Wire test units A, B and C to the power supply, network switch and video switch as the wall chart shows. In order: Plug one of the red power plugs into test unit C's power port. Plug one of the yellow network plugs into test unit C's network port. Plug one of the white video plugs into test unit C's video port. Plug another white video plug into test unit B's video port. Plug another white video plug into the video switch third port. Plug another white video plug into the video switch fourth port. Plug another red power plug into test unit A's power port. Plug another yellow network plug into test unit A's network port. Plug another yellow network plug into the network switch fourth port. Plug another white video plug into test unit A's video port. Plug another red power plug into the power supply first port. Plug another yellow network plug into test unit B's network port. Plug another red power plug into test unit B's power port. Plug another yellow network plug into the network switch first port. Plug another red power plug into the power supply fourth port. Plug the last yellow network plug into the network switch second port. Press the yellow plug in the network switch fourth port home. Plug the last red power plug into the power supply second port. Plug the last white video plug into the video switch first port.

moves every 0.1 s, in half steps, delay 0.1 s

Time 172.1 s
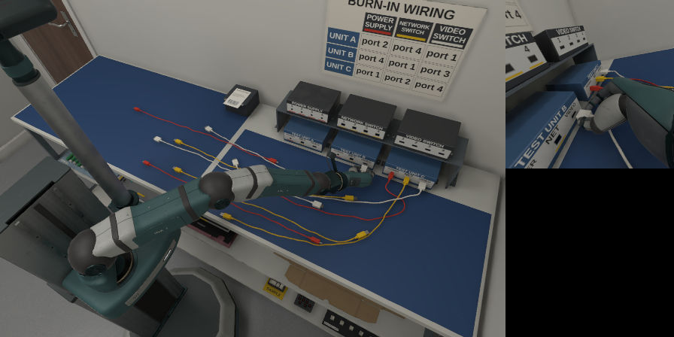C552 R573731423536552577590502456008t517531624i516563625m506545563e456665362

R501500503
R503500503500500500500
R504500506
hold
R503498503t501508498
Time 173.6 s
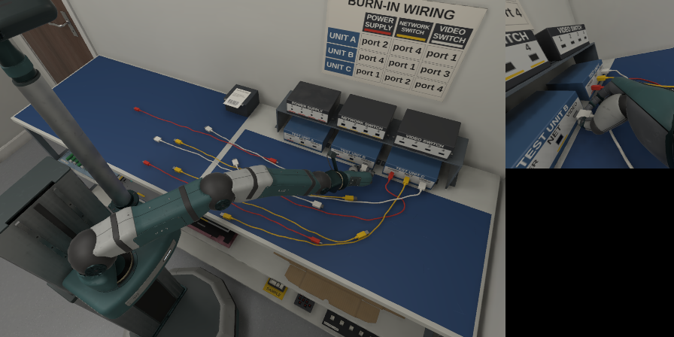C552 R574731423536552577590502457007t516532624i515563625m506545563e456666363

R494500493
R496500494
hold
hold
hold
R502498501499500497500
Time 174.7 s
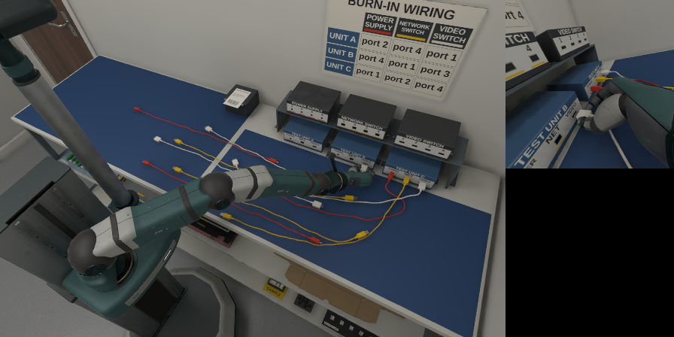C552 R574731423537551577590500457008t517531624i515563625m506545563e456665362

R502500505
R502500505
Rt500508497i501491497
Rt500510497i501490497
Rt501512496i502488496
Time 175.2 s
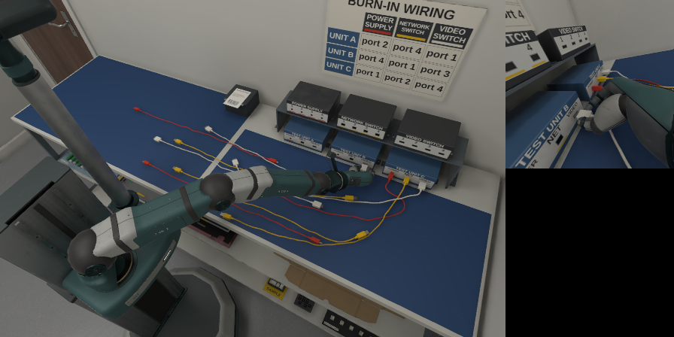C552 R574731424537551578590500457007t516531624i515563625m506545563e456666363

Rt501513496i502487496
Rt502516495i503485495
hold
R498500499
hold
R499500497t501512497i501487496
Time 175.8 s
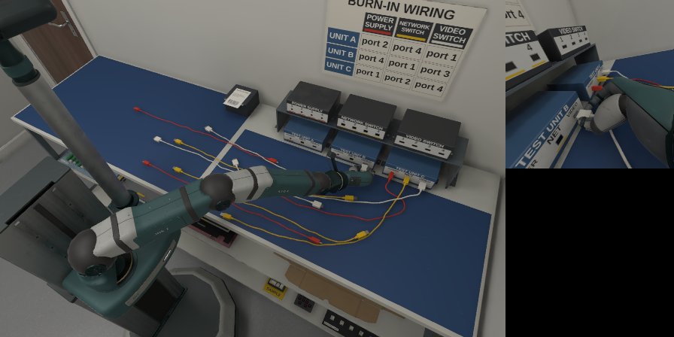C552 R574731423537551578590500457007t516532624i516562625m506545563e456666363

R497500497t501507498i500492497
R496500494t501506499i500494498
R496500494
R496498494
hold
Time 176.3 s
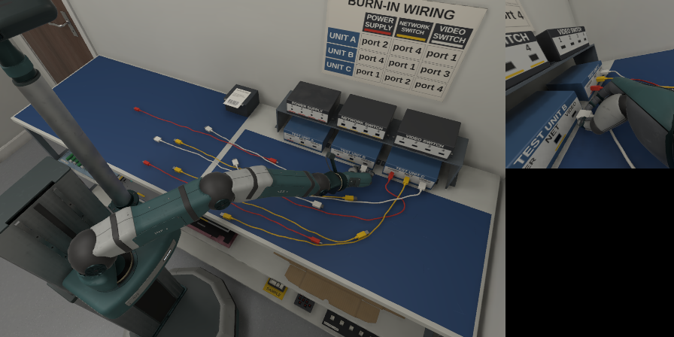C552 R573731423537551577590500457008t517531624i515563625m506545563e456665362

R498500499500500500500
R500500500
hold
hold
R502498501497500501500
R504496502496498500500
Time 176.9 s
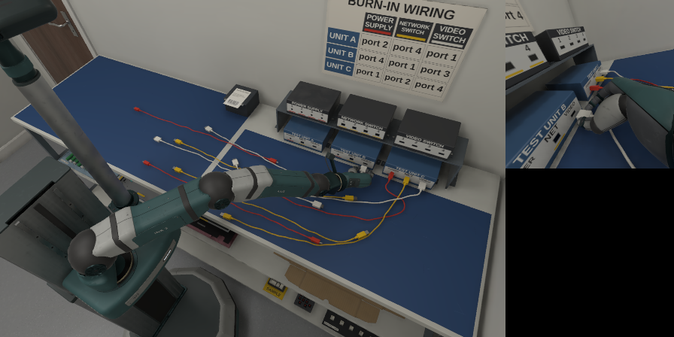C552 R573731422537551577590500457008t517531624i515563625m506545563e456664362

R503498503
R503500503
R503500503
R502500505
R502500505
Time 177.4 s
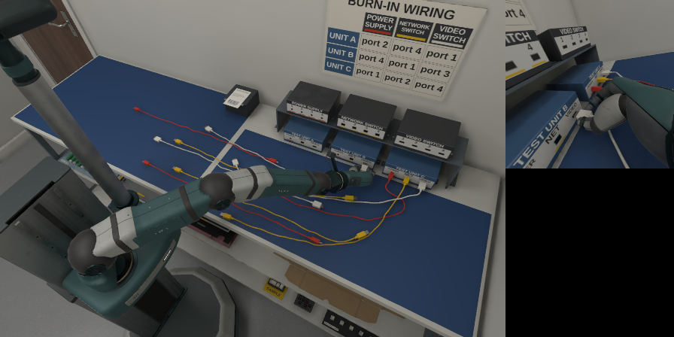C552 R574731423536553577591499458008t517531625i515563625m506545563e456666363

R502498505500500500500
Rt500509497i501492498
R503500503t500511497i501491498
Rt501512496i502489497
Rt502514496i502487496
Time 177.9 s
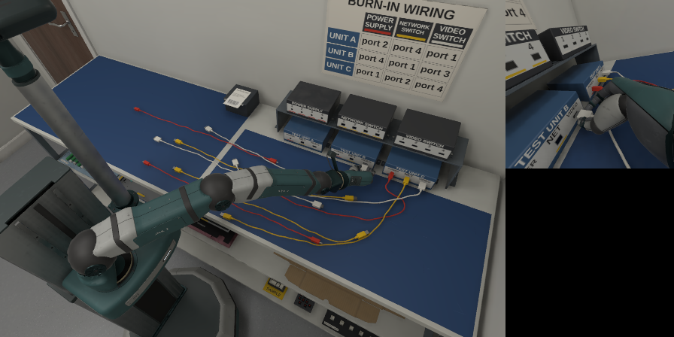C552 R574731423536553577591499458007t515531624i515562625m506545563e456667363

Rt502516495i502485495
R499500502
R500500500
R500500500
R498500499
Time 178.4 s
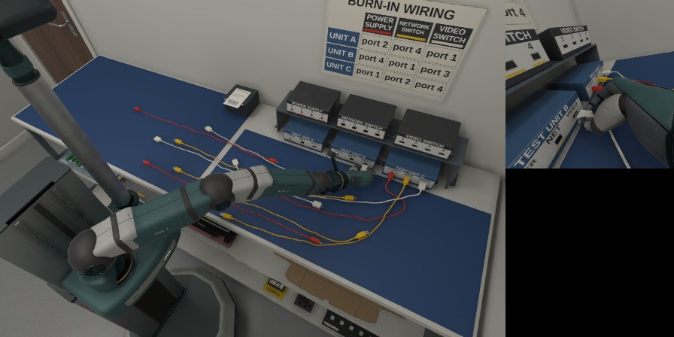C552 R574731423536553577591499458007t516532624i515562625m506545563e456666363

R497498497t502513496i502488496
R496498494t501508498i501493498
R496500494t501506498i501494498
R496500494
hold
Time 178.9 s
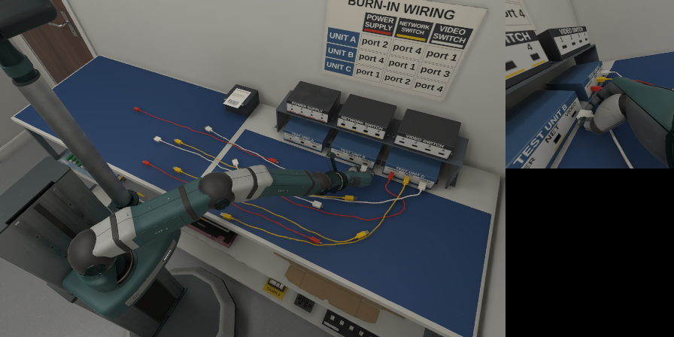C552 R573731422536553577591499458008t516531624i515563625m506545563e456665362

hold
R500500500
hold
R497498497500500500500
R488486479500502500500
R478474461500504500500
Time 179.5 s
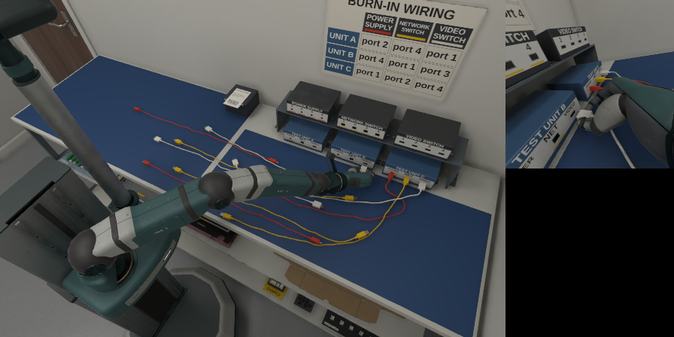C552 R573731421537553576590499457008t516531624i515563625m506545563e456661361

R473470457500504500500t500508498
R475474462499504502500t500509498i501491498
R486486478t501511497i502490497
R494496493t501509498i502491498
R500500500500500500500t500507498i501493498
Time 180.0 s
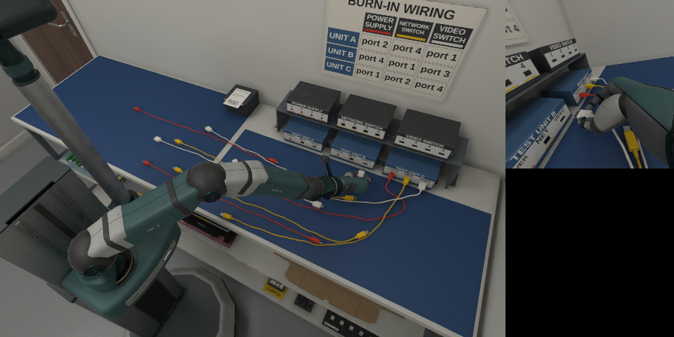C552 R567725412539553575589499454007t516532624i516563625m506545563e454649358

Rt500506498
R498500499t500506499
R481504494
R456508486
R432510480503500499500
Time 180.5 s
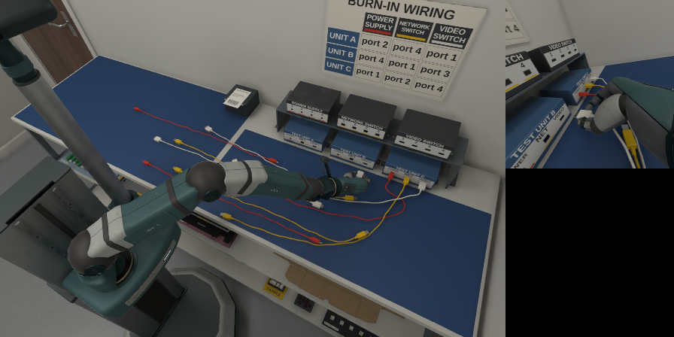C552 R566726412539553575589499454008t516531624i515563625m506545563e453647358

R419514476t501508498
R414518476503500499500t501510497i501491497
R412520480t502512497i502489497
R438524501502498501500t501513496i502487496
R475530526502496501500t501515495i502486495
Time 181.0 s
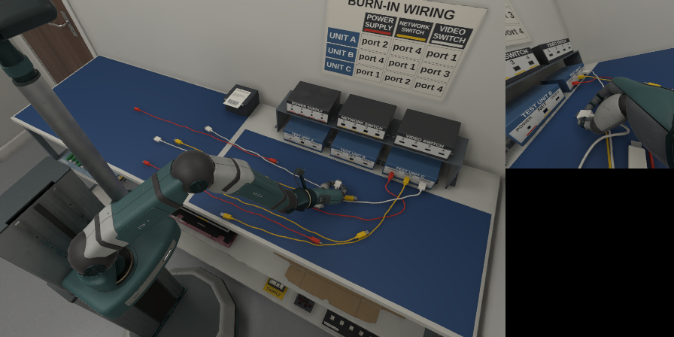C552 R543730405539551576589500455007t516532624i515563625m506545563e448635357

R500532539500494500500i502485495
R509524537500496500500t501509497i502490497
R508510521t499506499i501494499
R503502508t499507498
R499500502500500500500
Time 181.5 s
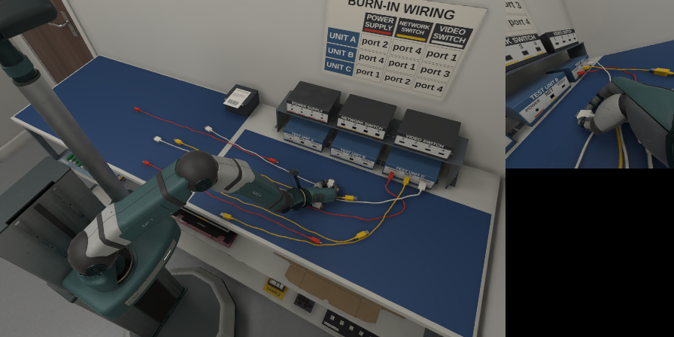C552 R543736412536551578591500458007t516531624i516563625m506545563e449641361

Ri501493498
hold
Rt501506498i501494498m500500501
Rt500499500i500500499m500499505
Rt500492500i500506500m500499510
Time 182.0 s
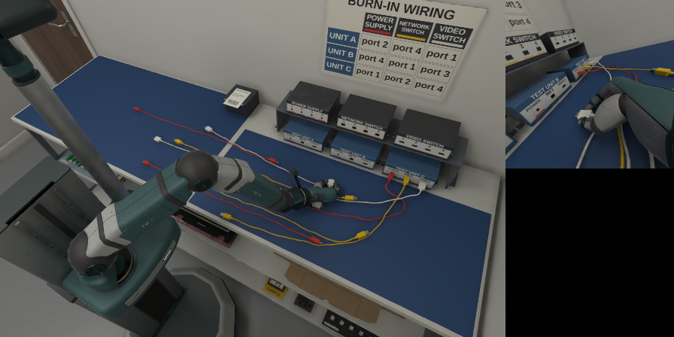C552 R543736413536551578591500458008t515532624i516564625m506544563e449641361

Rt500490500i500508500
Rt500491500i500508500m500500504
Ri500504500m500500502
Rt500498500m500500502
hold
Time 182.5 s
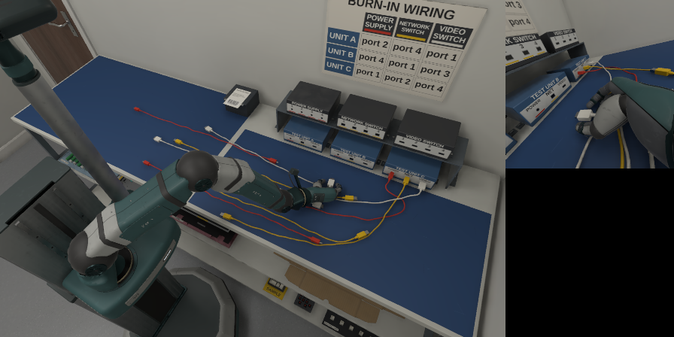C552 R543736413536551578591500458022t515521624i516573625m506543572e449641361

hold
hold
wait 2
R498490495
R494474489
R488468473500502500500
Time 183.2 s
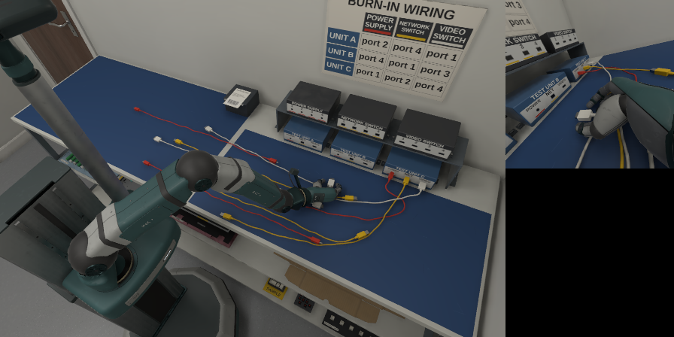C552 R543735412536551578591500458022t515521624i516573625m506543574e449640361

R479476453499506502500
R475486445499506502500
R475492449500506500500
R481496465500504500500
R492498483
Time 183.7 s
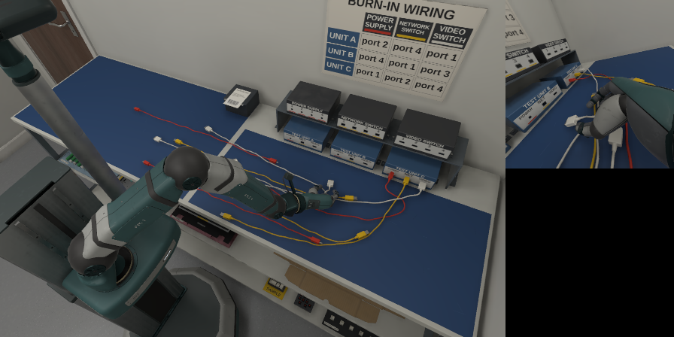C552 R537730401540551576589500454022t515521624i516573625m506543574e446631355

hold
hold
R479480512500496500500
R455458526500492500500
R437438537500490500500
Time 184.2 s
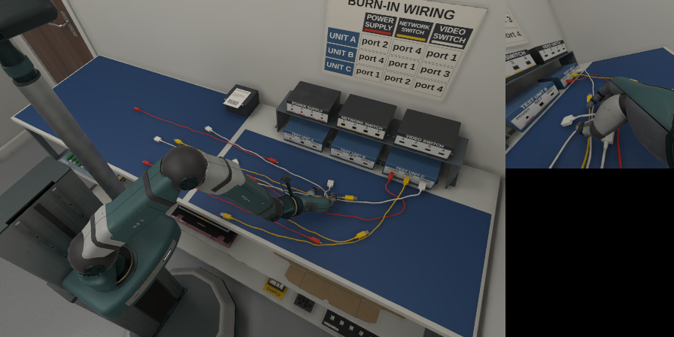C552 R533726400539551576589500454022t515521624i516573625m506543574e442626355

R430432543500488500500
R439440538500490500500
R451454530500492500500
R472476518
R491492509500498500500
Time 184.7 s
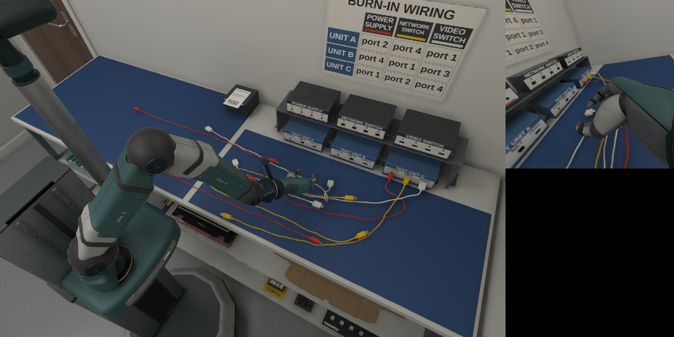C552 R519712408533551579592500462022t515521624i516573625m506543574e431614355

hold
hold
R497500501
hold
B504500500
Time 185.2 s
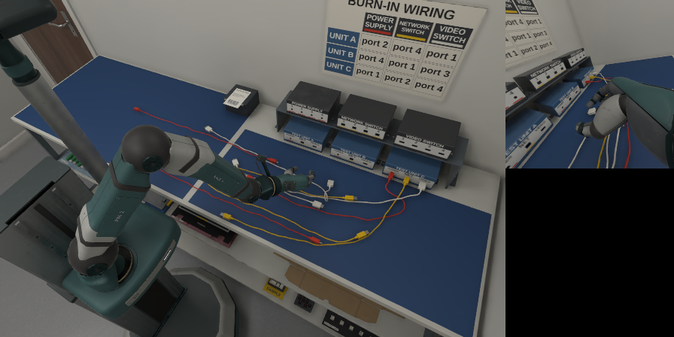C552 R517711409532551579593500463022t515521624i516573625m506543574e430613355

B514500500
B529500500
B542500499
B552500499
B557500499
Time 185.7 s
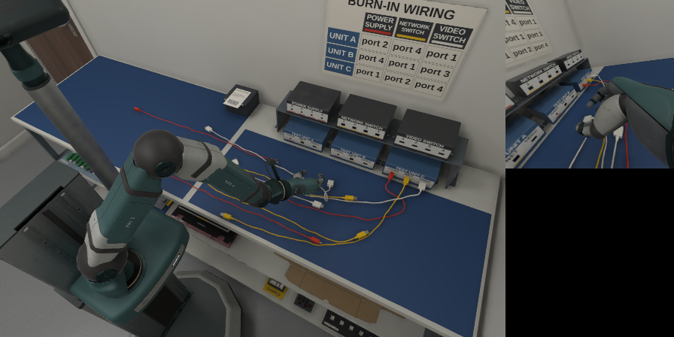C552 R527711404532551579593500463022t515521624i516573625m506543574e440613350

B557500499
B552500499
B543500499
B531500499
B516500500
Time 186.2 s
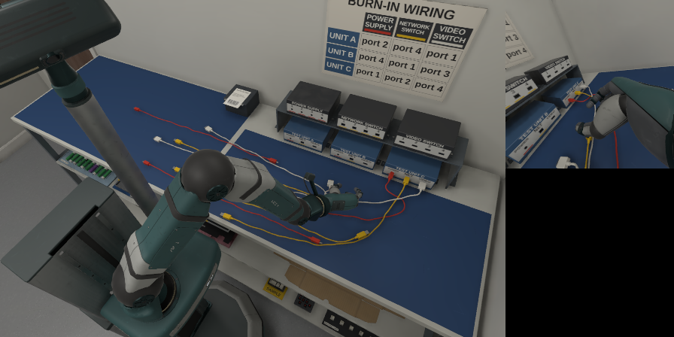C552 R553712389532551579593500462022t515521624i516573625m506543574e465613335

hold
hold
hold
hold
R482520510500496500500
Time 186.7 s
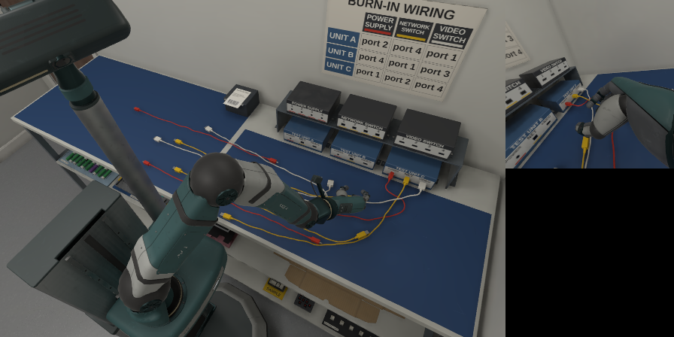C552 R556711387532551579593500462022t515521624i516573625m506543574e469613333

R461542522500494500500
R447562531500490500500
R439570534500488500500
R447560531500490500500
R459546523500492500500
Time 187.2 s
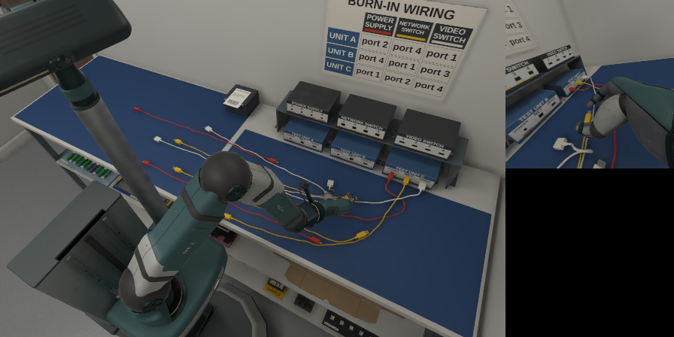C552 R544725394526552581595500469022t515521624i516573625m506543574e472621341

R476526513
hold
hold
hold
hold
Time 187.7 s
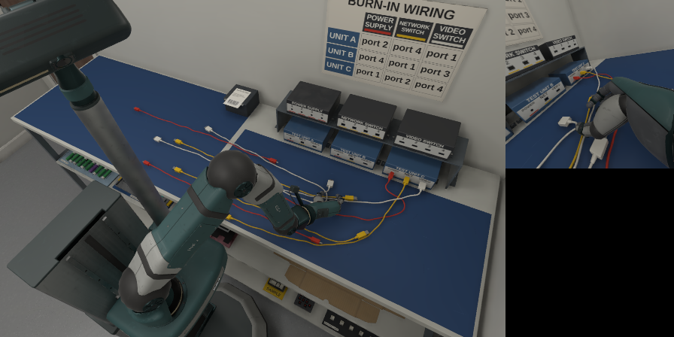C552 R540730396524552582596500472022t515521624i516573625m506543574e473623343

R506502529490492502500
R514504557480486504500
R513510563480484506500
R512516556482486505500
R508520536488490501500
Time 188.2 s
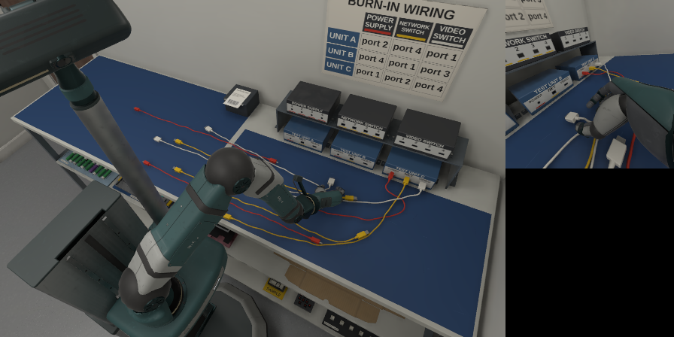C552 R542732407515562577598500481022t515521624i516573625m506543574e472625347

R505520518
R501514507
hold
hold
hold
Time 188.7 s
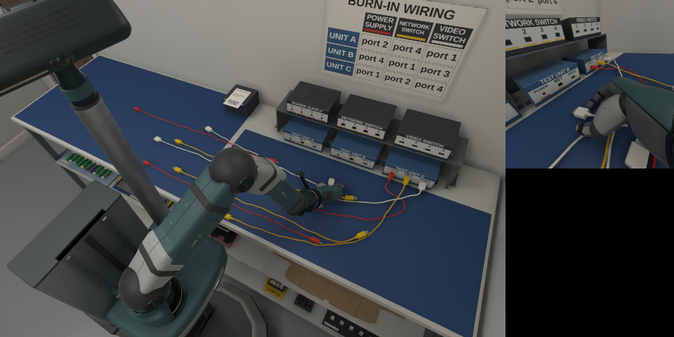C552 R543736411512565575599500484022t515521624i516573625m506543574e473627349

hold
Rt499500501
R498490495502502501500
R498474486504504500500
R494470469508508497500
R487480446515512496500
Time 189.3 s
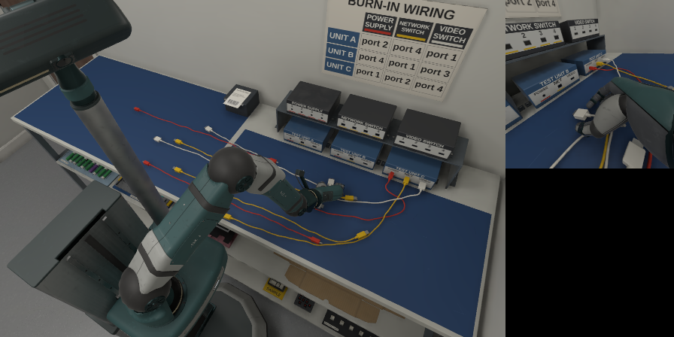C552 R542733410513564576599500483022t515521625i516573625m506543574e472625348

R486492439520514496500t500500499
R486498448517514497500
R492498465512508497500
R496498485505504498500
R500500496
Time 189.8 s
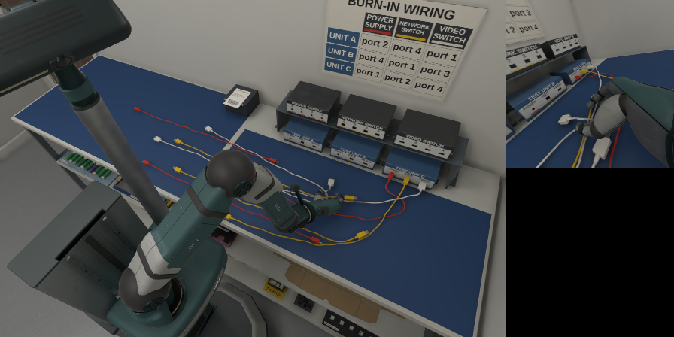C552 R539730396524552582596500472022t515521624i516573625m506543574e473623343

hold
hold
R500500500
R502500505
R508504530500496500500
R513508554500492500500
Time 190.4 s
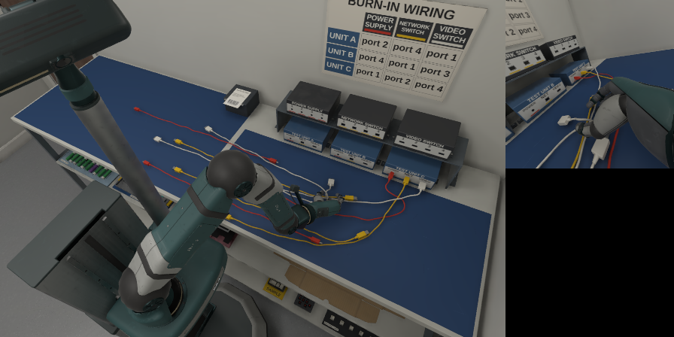C552 R540730397524551582596500473022t515521624i516573625m506543574e473623343

R515512564500492500500
R516514558500494500500
R510520540500496500500
R504524520500498500500
R501514507
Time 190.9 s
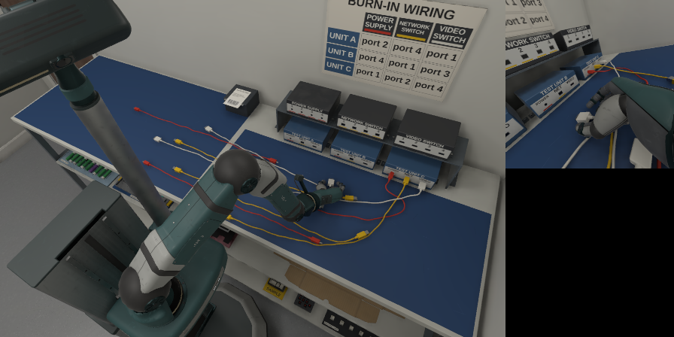C552 R543735412518552584598500479022t515521624i516573625m506543574e475631350

hold
hold
hold
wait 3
R501500498
hold
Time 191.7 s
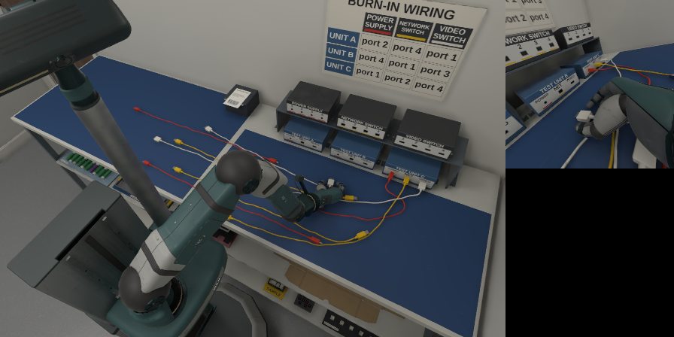C552 R543736412518551584598500479022t515521624i516573625m506543574e475631350

hold
hold
Rt500504500i499497500
hold
Ri500496500
Rt500503500i500496500
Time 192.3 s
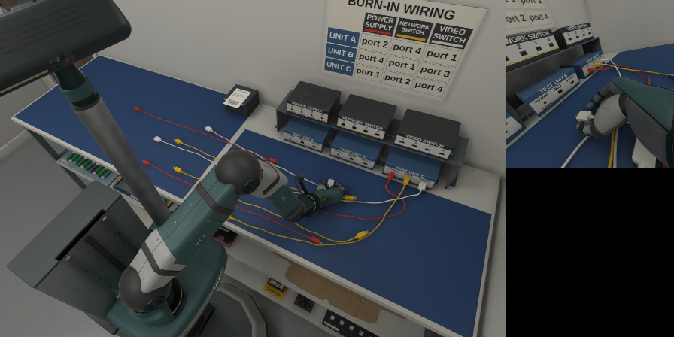C552 R544736412518551584598500478017t515525624i515570625m506543574e475631350

Rt500503500i500496500
Rt500503500i500496500
Rt500503500i500496500
Rt500503500i500496500
Rt500503500i500496500
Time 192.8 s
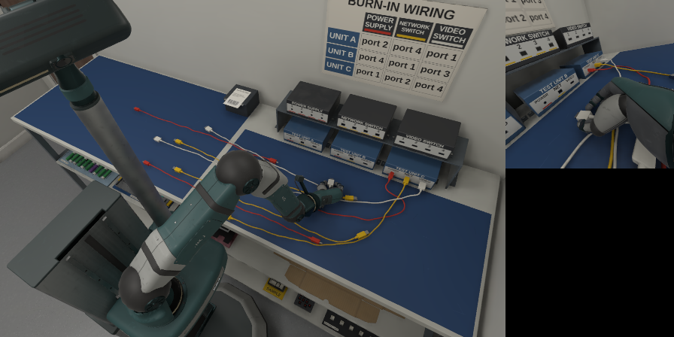C552 R543736412518551584598500478011t515528624i515564625m506543574e475631350

Rt500498500i500496500
Rt500501500i500499500
Rt500503499i500497499m500500498
Rm500500497
hold
Rt500503500m500500497
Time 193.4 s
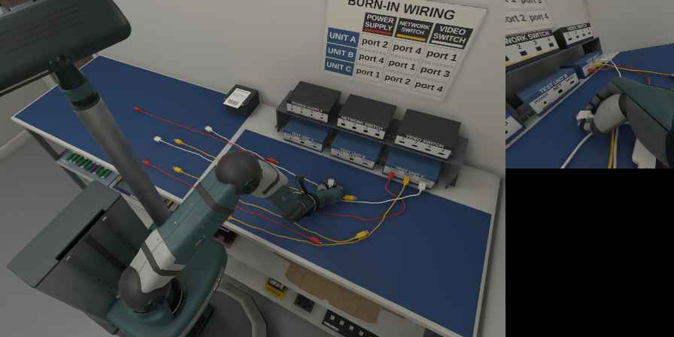C552 R543736412518551584598500478009t515529624i515562625m507544572e475631350

hold
hold
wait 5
R500502500
R500506500
R500506500
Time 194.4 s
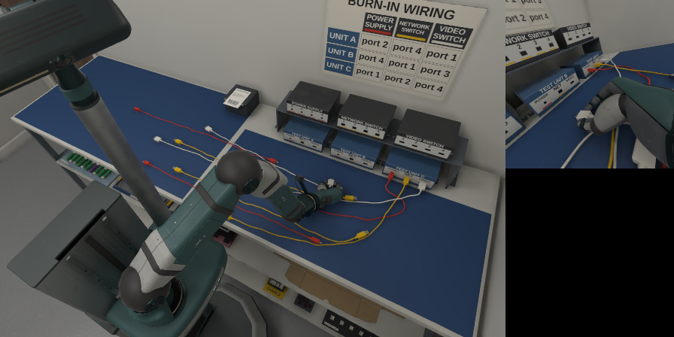C552 R543736412518551584598500478009t515529624i515562625m507544570e475632350

hold
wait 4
Rt500507498i501493498
Rt501513496i502488496m500500498
Rt501517495i503484495m500500497
Rm500500497
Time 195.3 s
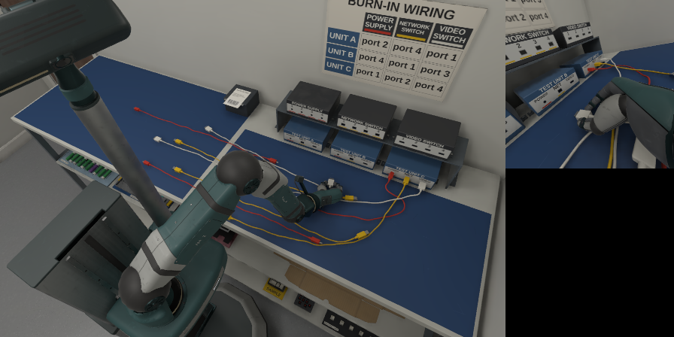C552 R543736412518551584598500479007t516530624i516561625m507544569e476632351

Rm500500497
Rm500500497
Rt501517495i502484495
hold
Ri502484494m500501498
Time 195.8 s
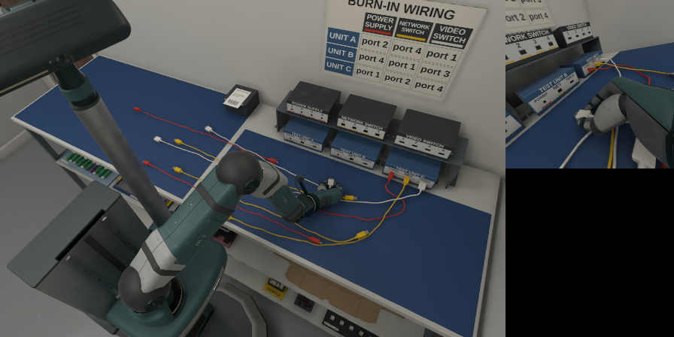C552 R543736412518551584598500478007t516531624i516561625m507544564e476632351

hold
R500484500
R500454500
R509424495
R524406491501504498500
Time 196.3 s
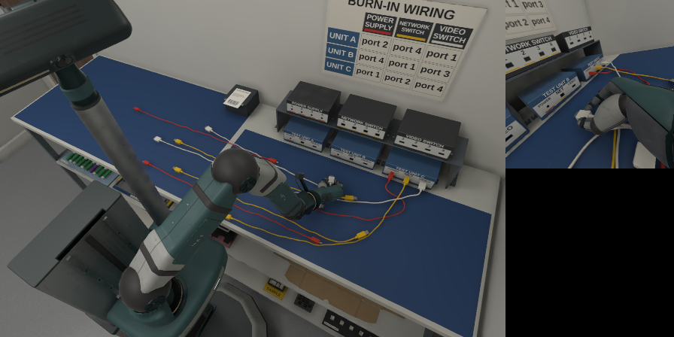C552 R544730412519551584598500478008t516531624i516561625m507545563e474629349

R553420480503508499500
R586450466504514500500
R604472459504516500500
R610478456505516498500
R595482460503514497500
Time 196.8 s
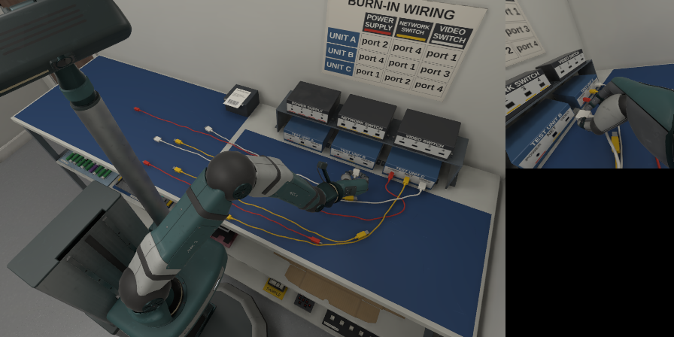C552 R567713403529548582594500466008t516530624i516561625m507545563e475623340

R575486466503512499500
R546490477503508499500
R518496489
hold
R502500496
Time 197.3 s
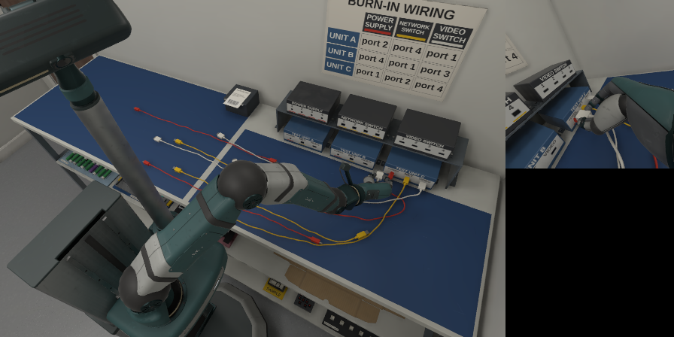C552 R578711399534547582592500461008t516530624i516561625m507545563e478626338

hold
hold
hold
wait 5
B499500500
B491500500
